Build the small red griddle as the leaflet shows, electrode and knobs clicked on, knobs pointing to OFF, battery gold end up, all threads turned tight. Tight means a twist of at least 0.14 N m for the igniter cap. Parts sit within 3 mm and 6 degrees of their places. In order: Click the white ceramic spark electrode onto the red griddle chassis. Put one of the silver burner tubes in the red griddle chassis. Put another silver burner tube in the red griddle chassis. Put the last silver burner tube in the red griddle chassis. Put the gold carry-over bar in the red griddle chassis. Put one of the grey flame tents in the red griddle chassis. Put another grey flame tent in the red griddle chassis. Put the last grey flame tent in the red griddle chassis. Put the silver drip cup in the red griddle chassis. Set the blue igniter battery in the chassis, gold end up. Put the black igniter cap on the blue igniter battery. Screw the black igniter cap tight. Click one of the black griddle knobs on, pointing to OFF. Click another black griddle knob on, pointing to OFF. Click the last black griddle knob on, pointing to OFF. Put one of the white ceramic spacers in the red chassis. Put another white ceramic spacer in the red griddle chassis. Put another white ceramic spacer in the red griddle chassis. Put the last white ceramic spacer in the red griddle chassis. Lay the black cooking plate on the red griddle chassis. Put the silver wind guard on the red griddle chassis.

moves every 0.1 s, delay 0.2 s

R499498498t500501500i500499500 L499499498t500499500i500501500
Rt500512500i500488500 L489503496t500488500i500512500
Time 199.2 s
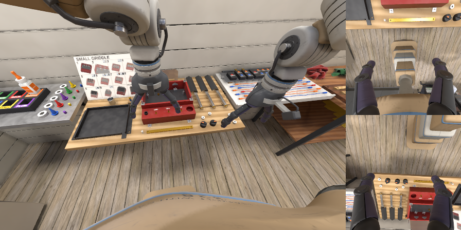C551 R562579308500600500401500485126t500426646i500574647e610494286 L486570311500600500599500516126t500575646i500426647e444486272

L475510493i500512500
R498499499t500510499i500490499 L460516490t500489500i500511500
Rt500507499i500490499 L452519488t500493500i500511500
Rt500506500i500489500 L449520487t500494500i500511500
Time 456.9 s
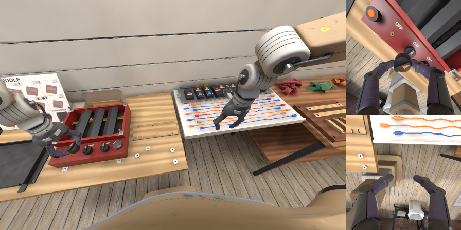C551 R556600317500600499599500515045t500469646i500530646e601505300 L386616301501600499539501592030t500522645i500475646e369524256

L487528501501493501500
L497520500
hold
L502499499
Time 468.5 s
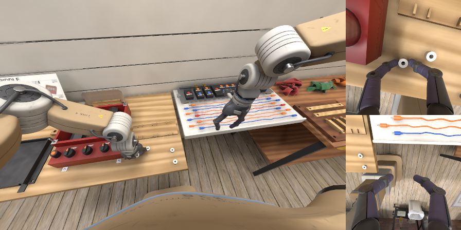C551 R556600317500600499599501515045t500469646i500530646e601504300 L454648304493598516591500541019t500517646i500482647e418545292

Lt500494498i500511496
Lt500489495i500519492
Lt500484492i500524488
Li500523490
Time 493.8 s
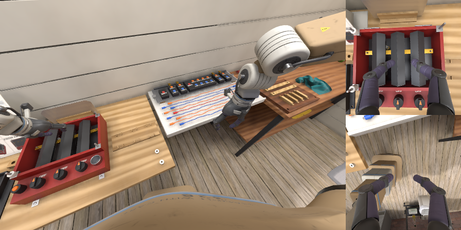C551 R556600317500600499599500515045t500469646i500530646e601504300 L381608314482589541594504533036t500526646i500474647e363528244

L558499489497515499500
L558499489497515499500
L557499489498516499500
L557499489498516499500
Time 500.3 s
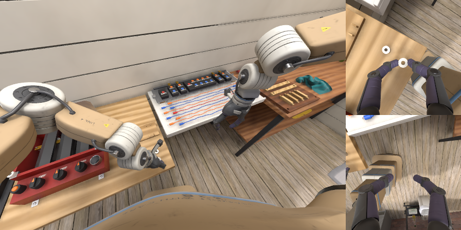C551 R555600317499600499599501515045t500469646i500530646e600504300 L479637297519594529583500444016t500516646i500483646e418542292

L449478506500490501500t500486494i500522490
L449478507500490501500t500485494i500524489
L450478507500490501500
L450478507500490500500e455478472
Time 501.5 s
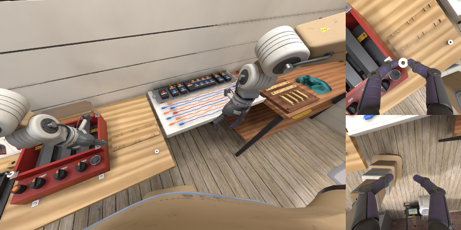C551 R556600317500600499599501515045t500469646i500530646e601505300 L418611306507594534599499483016t500516646i500484646e369524257

L494515501t500492497i500512496
L499506499i500511496
hold
Lt500493497
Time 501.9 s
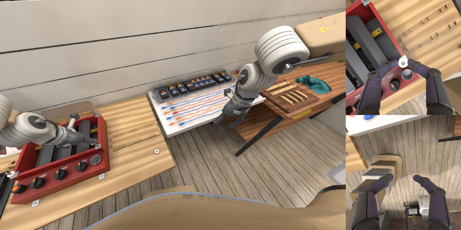C551 R556600317500600499599500515045t500469646i500530646e601505300 L411615307504594534599500488016t500516646i500484646e368527255

hold
hold
hold
hold
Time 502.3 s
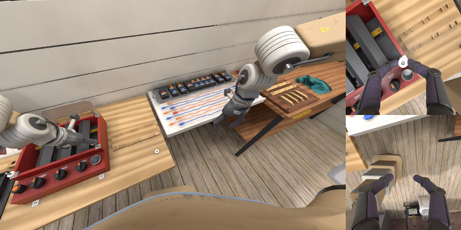C551 R556600317500600499599500515045t500469646i500530646e601505300 L411615307504594534599500488016t500516646i500484646e368527255

hold
L502499499
hold
hold
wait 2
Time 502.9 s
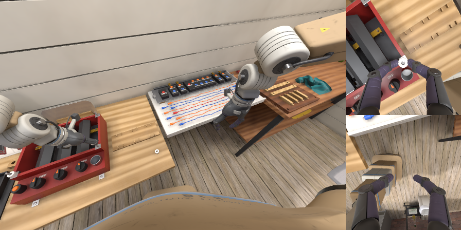C551 R556600317500600499599500515045t500469646i500530646e601505300 L411615307504594534599500488016t500516646i500484646e368527255

L501500499
L501503500501500500500
L501504500
L501504499
L501504498
L501505498
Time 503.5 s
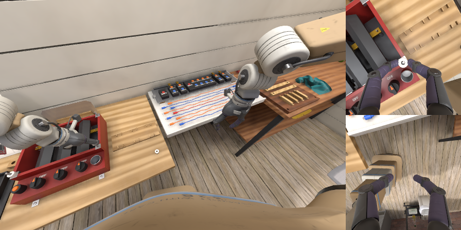C551 R556600317500600499599500515045t500469646i500530646e601505300 L411617307504594535599500488016t500516646i500484646e368528256

L501505499e503500505
L501504499
L500504499
L500504499
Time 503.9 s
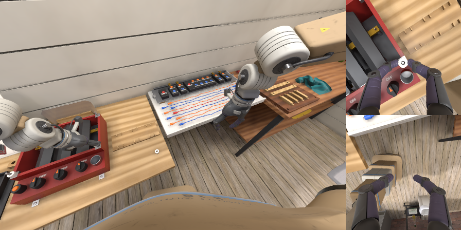C551 R556600317500600499599500515045t500469646i500530646e601505300 L411620307504594535599500488016t500516646i500484646e368528257

L500504499
L501504499
L501505499
L501505499
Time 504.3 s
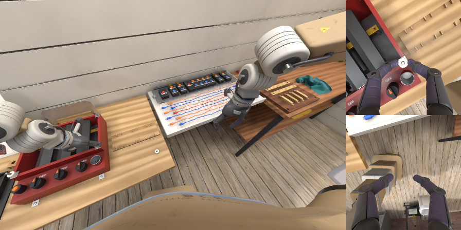C551 R556600317500600499599500515045t500469646i500530646e601505300 L411622307504594534599500488016t500516646i500484646e368530257

L501504499
L501504499
hold
hold
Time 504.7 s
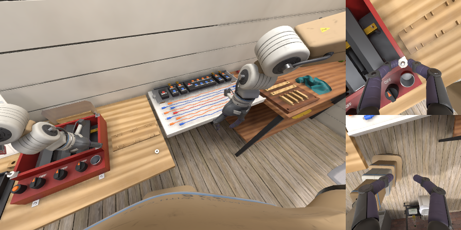C551 R556600317500600499599500515045t500469646i500530646e601505300 L411625307504594535599500488016t500516646i500484646e369531257

L501499499t500490497i500515495
hold
Lt500491497
Li500515494
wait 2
Lt500495498i500509497
Lt500499500i500501500
Lt500502500i500498500
Lt500504500i500496500
Lt500509500i500493500
Li500493500
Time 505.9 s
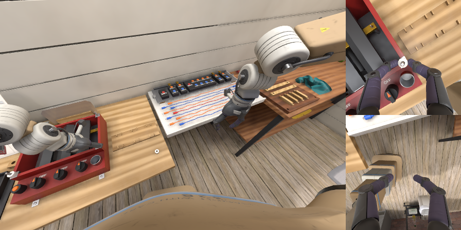C551 R556600317500600499599500515045t500469646i500530646e601505300 L411625307504594534599500488022t500519646i500480646e369532257

L500498499t500505500i500496500
Lt500501500
L501489499
L501471499
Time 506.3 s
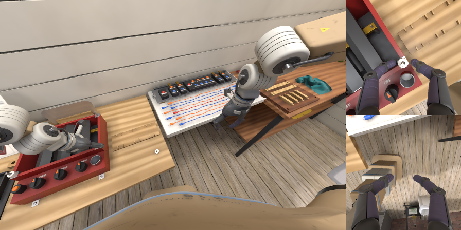C551 R556600317500600499599500515045t500469646i500530646e601505300 L411625307504594534599500488033t500525646i500475647e368532257

L508459499500501500500t500502500i500499500
L523458500500502500500
L540468501499504500500
L552484501499506501500i500499500e535480541
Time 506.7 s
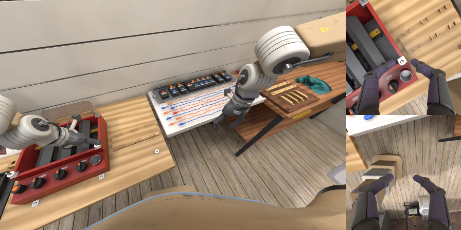C551 R556600317500600499599500515045t500469646i500530646e601505301 L415611307505594535599500487035t500526646i500475647e370524258

L559494501499507501500e544485546
L561498501500507500500e549490544
L561499501500506499500
L560499500500506499500
